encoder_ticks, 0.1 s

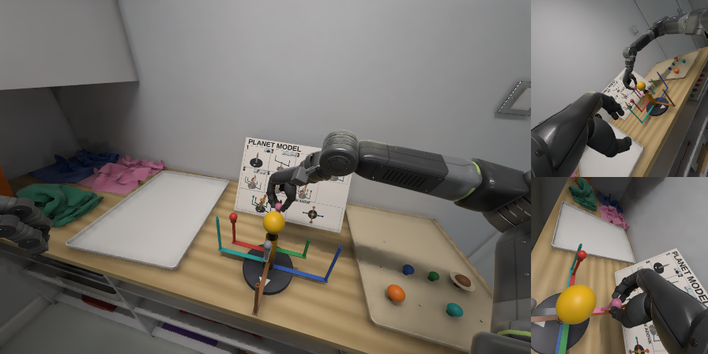R joints -46 114 68 117 90 -57 29, 495 -236 946, 1 4 -100, 91 41 2, 12, tips 15 33 124, 24 59 125, 6 60 125, -10 43 56, -22 42 51. L joints 75 65 -21 124 117 -72 -6, 374 169 1078, 16 -39 -91, -33 84 -42, 42, tips 15 -18 124, 24 -75 125, 6 -75 125, -10 -40 66, -22 -39 59. Torso joints 172. Base. Head -23 23. Camera 169 -35 1274, 77 -36 -53, -38 -92 7
1530,3348,2818,3374,3075,1399,2382,12,15,33,124,24,59,125,6,60,125,-10,43,56,-22,42,51,2906,2783,1809,3457,3379,1229,1981,42,15,-18,124,24,-75,125,6,-75,125,-10,-40,66,-22,-39,59,172,0,0,2048,1789,2308

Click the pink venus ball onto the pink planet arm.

1529,3350,2814,3375,3078,1396,2382,10,15,33,124,24,59,125,6,61,125,-10,43,56,-22,42,51,2909,2782,1808,3456,3379,1227,1982,42,15,-18,124,23,-76,126,6,-76,125,-10,-40,65,-21,-39,59,172,0,0,2048,1789,2308
